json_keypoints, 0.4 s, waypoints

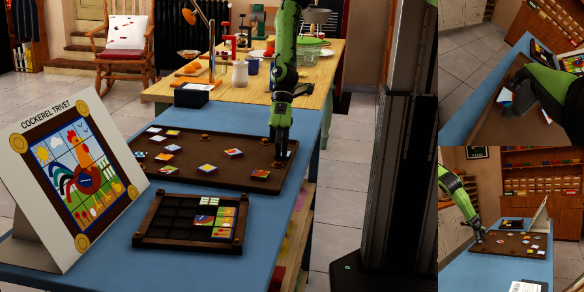R 194 -452 35, -2 1 -100, 100 -8 -2, 56, tips 15 11 124, 24 82 126, 6 82 125, -10 40 66. Base. Camera 1623 -422 605, -92 -14 -37, -16 99 1
{"arm": {"points": [196.2, -453.1, 155.1, 156.3, -448.9, 35.9, 231.8, -454.6, 34.4], "thumb": [15.1, 11.5, 124.5], "index": [23.8, 82.3, 125.6], "middle": [6.4, 82.1, 125.2], "ring": [-9.9, 40.3, 65.7]}, "base": [0.0, 0.0, 0.000]}

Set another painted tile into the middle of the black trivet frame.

{"arm": {"points": [194.4, -451.9, 142.7, 156.7, -447.5, 22.8, 231.9, -455.5, 22.7], "thumb": [15.0, 11.6, 124.5], "index": [23.8, 82.5, 125.6], "middle": [6.3, 82.4, 125.2], "ring": [-9.9, 40.3, 65.8]}, "base": [0.0, 0.0, 0.001]}
